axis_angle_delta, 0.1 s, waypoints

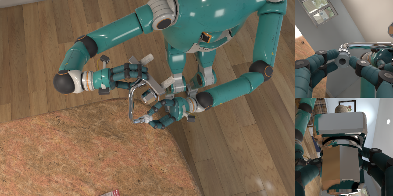R 393 -391 1210, 20 98 4, 1 -4 100, 43, tips 0 -31 145, 12 30 146, -12 29 146. L 473 -383 1076, 17 -93 34, -58 18 79, 16, tips 0 16 145, 12 -16 146, -12 -17 146. Camera 752 -471 1895, -39 10 -92, 24 97 1

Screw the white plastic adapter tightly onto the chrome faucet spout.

right position: 0.0 0.0 0.1; rotation: -0.60 -0.80 0.05 0.1; gripper: 3.0; thumb: 0.0 3.3 -1.3; index: 0.0 -2.7 -0.9; middle: 0.0 -2.6 -0.9
left position: -0.1 0.0 0.0; rotation: 0.17 -0.92 0.36 26.7; gripper: 0.2; thumb: 0.0 -1.1 -0.4; index: 0.0 0.9 -0.3; middle: 0.0 0.8 -0.3
